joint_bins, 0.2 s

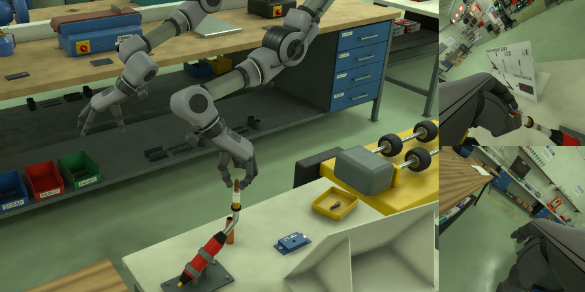R joints 50 -13 22 140 34 -139, 706 -46 1015, 14 -7 -99, 98 -15 15, 96, tips 15 -12 123, 26 105 124, 5 106 125, -16 106 122, -40 102 103. L joints 40 4 38 -20 -107 140, 508 400 1030, 1 0 -100, 81 -58 1, 14, tips 15 -32 125, 22 -62 125, 5 -62 125, -11 -40 66, -27 -38 59. Torso joints 714. Camera 1009 1249 1685, -41 -77 -49, -88 47 0

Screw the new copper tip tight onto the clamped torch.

133 128 120 125 125 133 255 128 128 128 128 128 128 128 128 128 128 128 128 128 128 128 130 128 125 128 129 130 39 128 128 128 128 128 128 128 128 128 128 128 128 128 128 128 128
